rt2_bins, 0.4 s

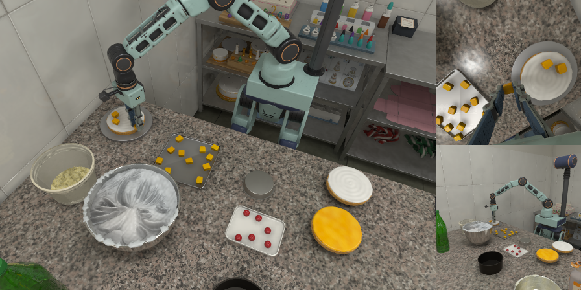R 459 -412 965, -1 0 -100, -35 -94 0, 23. Base. Camera 1096 137 1784, -61 -22 -76, -37 93 3

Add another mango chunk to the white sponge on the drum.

0 112 78 124 128 128 78 215 128 128 128
